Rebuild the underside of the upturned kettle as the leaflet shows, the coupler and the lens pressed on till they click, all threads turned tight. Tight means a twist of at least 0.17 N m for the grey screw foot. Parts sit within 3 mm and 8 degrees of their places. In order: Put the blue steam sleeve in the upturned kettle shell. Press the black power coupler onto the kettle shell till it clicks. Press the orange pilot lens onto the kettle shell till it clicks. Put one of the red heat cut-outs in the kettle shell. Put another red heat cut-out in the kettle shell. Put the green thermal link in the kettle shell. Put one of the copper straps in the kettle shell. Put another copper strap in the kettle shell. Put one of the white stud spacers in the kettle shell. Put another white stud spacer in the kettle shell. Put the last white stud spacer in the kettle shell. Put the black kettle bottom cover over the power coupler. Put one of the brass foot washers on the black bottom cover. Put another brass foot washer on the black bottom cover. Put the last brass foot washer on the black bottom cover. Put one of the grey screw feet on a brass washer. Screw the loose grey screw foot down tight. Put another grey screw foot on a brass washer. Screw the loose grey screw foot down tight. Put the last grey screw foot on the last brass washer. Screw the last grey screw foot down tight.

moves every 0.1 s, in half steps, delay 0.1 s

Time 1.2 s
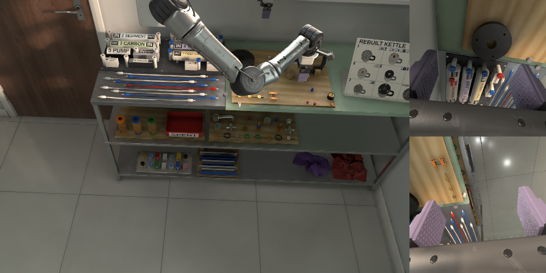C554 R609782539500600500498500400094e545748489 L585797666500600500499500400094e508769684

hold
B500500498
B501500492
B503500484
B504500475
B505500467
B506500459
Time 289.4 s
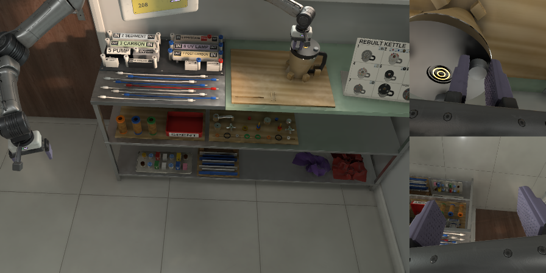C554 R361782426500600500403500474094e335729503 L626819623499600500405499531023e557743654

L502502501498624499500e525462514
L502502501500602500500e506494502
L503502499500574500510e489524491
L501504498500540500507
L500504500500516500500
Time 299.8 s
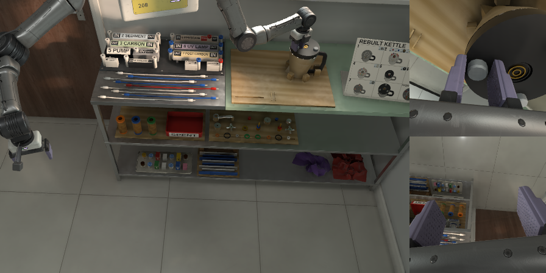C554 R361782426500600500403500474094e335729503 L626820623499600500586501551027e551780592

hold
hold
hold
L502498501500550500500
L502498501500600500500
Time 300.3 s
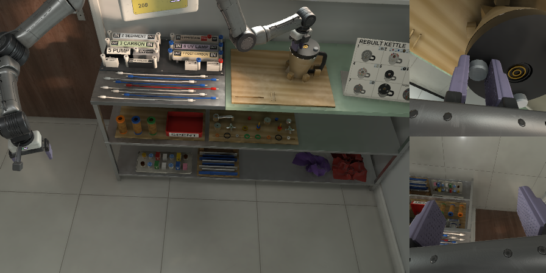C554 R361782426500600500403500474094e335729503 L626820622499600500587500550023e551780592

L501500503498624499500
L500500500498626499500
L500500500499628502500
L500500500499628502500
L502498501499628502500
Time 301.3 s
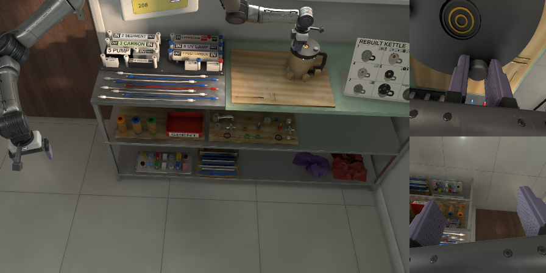C554 R361782426500600500403500474094e335729503 L626820623499600500476500403023e545769632

L500500500498626499500
L502498501500626500500
L502498501500626500500
L502498501500626500500e520452542
L502498501500626500500
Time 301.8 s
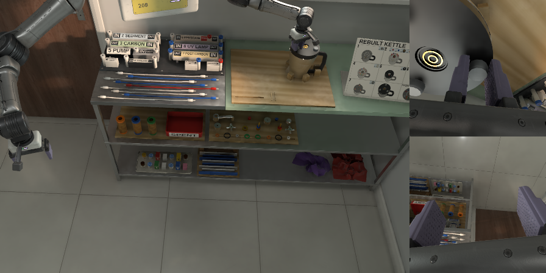C554 R361782426500600500403500474094e335729503 L626820623499600500405500469023e549759644

L502498501500626500500
L502498501499626502500
L502498501499626502500e527454525
L500500500500626500500
L500500500500626500500
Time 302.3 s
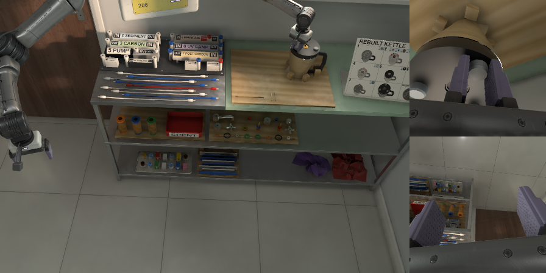C554 R361782426500600500403500474094e335729503 L626820623499600500431499572023e555747653

L502498501500626500500
L502498501499620502500
L500498500500600500500e519470508
L500500500500572500510
L500500500500540500507
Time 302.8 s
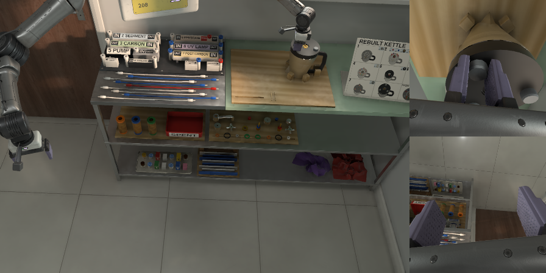C554 R361782426500600500403500474094e335729503 L626820623500600500523500597023e562736656

hold
hold
L500500500500492500500
L500500500500452500500
L500500500500410500500
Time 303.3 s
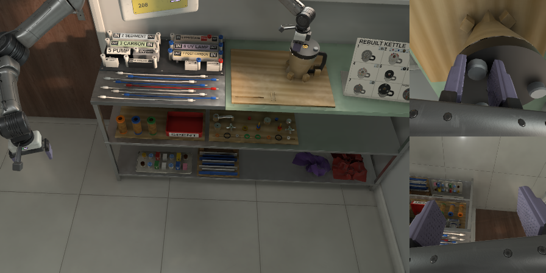C554 R361782426500600500403500474094e335729503 L626820623499600500530500596030e563735656

L498500499500386500500
L500500500500382500500e473544487
L500500500502382501500
L500500500502382501500
L500500500503382499500e474546478
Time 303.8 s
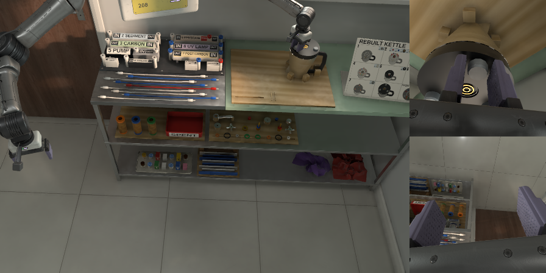C554 R361782426500600500403500474094e335729503 L626820623499600500435499576030e557744654

L500500500501382498500
L498502499500382500500
L500500500500382500500
L500500500502382501500e477546461
L500500500503382499500
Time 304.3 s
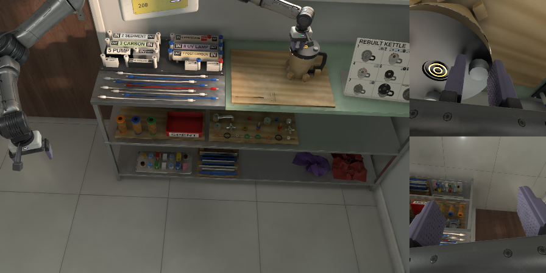C554 R361782426500600500403500474094e335729503 L626820623499600500402499481030e551755648

L501502498501382498500
L500502500500382500500
L500500500500382500500
L500500500502382501500e489544443
L500500500502384501500
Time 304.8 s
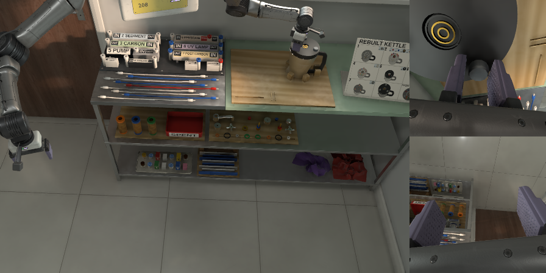C554 R361782426500600500403500474094e335729503 L626820623500600500468500405030e546767636

L499500497500384500500
L500500500503382499500
L500500500503382499500
L500500500500382500500
L500500500500382500500
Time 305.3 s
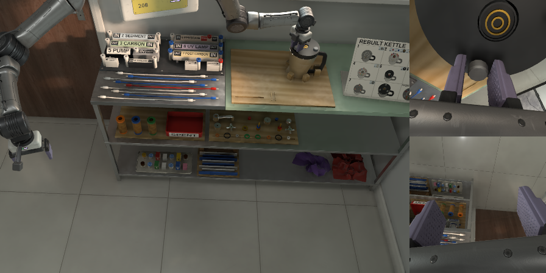C554 R361782426500600500403500474094e335729503 L626820623499600500566500425030e545776620

L500502500502382501500
L501500498503388499500
L501500498503406499500
L500500500500430500490
L500500500500462500500
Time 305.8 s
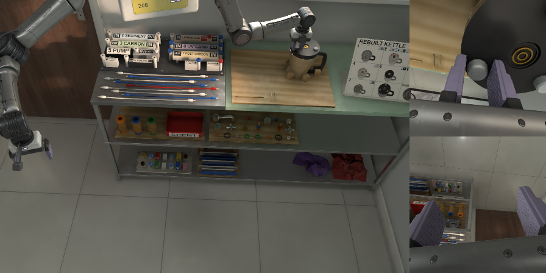C554 R361782426500600500403500474094e335729503 L626820623499600500599501510030e548780602

hold
hold
L500500500500500500500
hold
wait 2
L502500501500548500500
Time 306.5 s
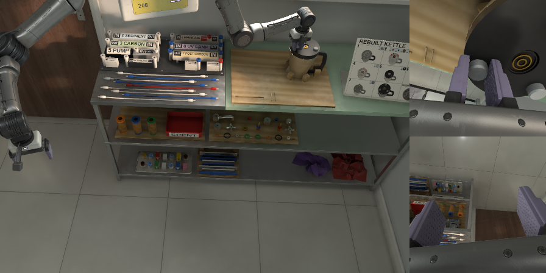C554 R361782426500600500403500474094e335729503 L626820623499600500598501521024e548781598

L502500501500594500500
L501500503500616500500
L500500500500618500500
L500500500500618500500
L499500502499618502500
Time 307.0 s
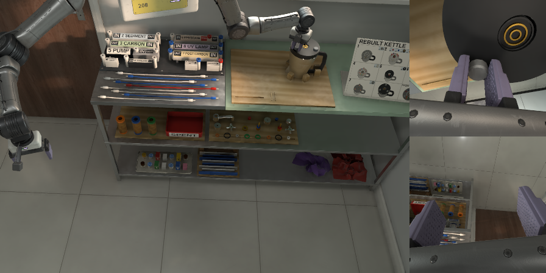C554 R361782426500600500403500474094e335729503 L626820623500600501581501441024e545779611

L501500503499618502500
L501500503500618500500
L502500501500618500500
L502500501500618500500
L502500501500618500500
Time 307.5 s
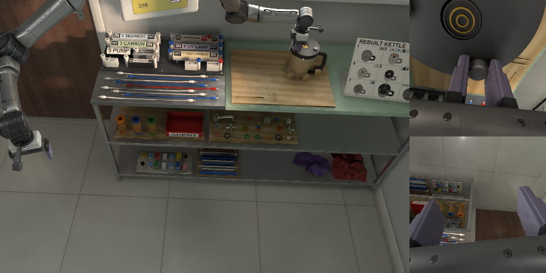C554 R361782426500600500403500474094e335729503 L626820623499600500490500401024e545771629

L501500503500618500500
L501500503500618500500
L502500501500618500500e518456543
L502500501500618500500
L502500501500618500500
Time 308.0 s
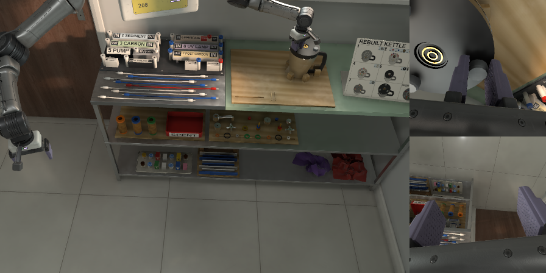C554 R361782426500600500403500474094e335729503 L626820623500600500409500459024e548760643

L501500503500618500500
L502500501499618502500e524456530
L502500501499616502500
L502500501500616500500
L502500501500618500500
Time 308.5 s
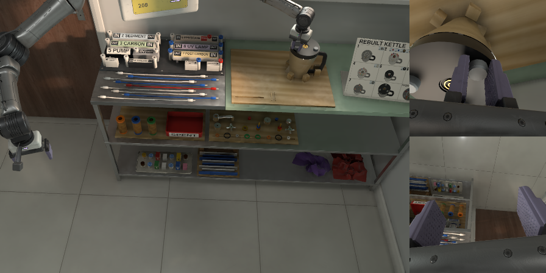C554 R361782426500600500403500474094e335729503 L626820623499600500419499559024e554748652

L502500501500618500500
L502500501500618500500e526460512
L502500501500614500500
L502500501500594500500
L502500501500570500510
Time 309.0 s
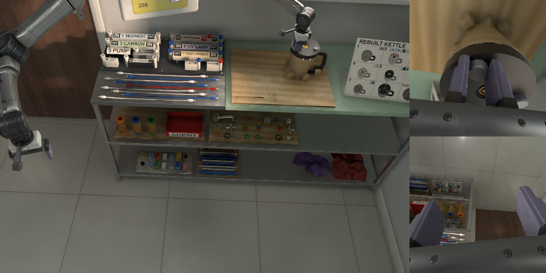C554 R361782426500600500403500474094e335729503 L626820623499600500515500599024e562736656

L502500501500540500506
hold
hold
L501500498500492500500
L501500498501450498500
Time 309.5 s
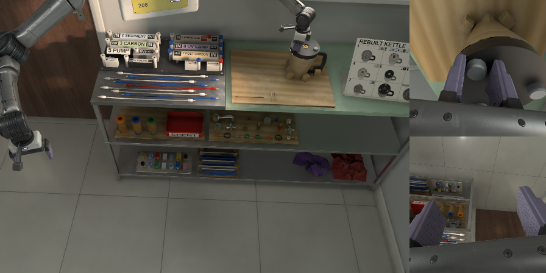C554 R361782426500600500403500474094e335729503 L626820623499600500531500595030e563734656

L500500500501404498500e476536494
L497500501500380500500
L497500501500376500500
L500500500500374500500
L500500500502374501500e471548479
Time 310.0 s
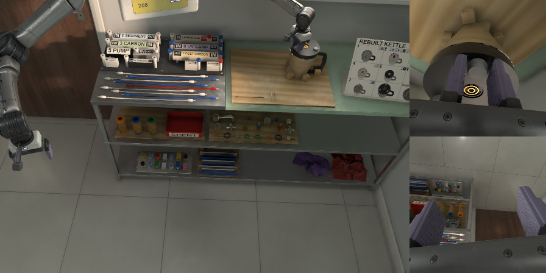C554 R361782426500600500403500474094e335729503 L626820623500600500447500585030e558742655

L500500500502376501500
L500502500503376499500
L500502500501374498500
L500500500500374500500e475552462
L500500500500376500500
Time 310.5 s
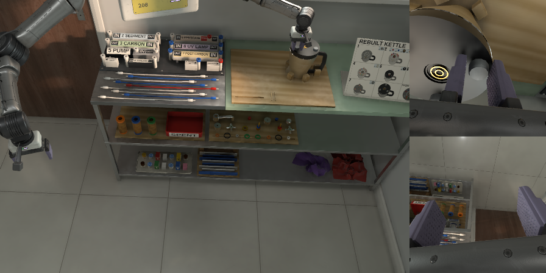C554 R361782426500600500403500474094e335729503 L626820623500600500401500489030e551754649

L501500498502376501500
L500500500503376499500
L500500500501374498500
L498502499500376500500e485546438
L498502499500376500500
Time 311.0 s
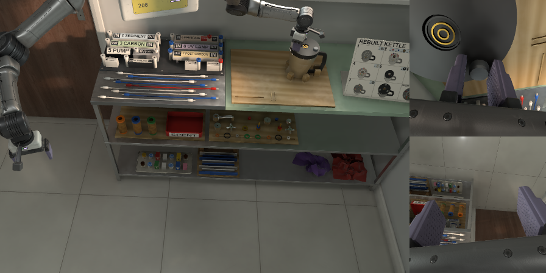C554 R361782426500600500403500474094e335729503 L626820623500600500476500403030e545768634

L501500498502376501500
L500500500502380501500
L500500500502400501500
L500502500501428498484
L500500500501462498500
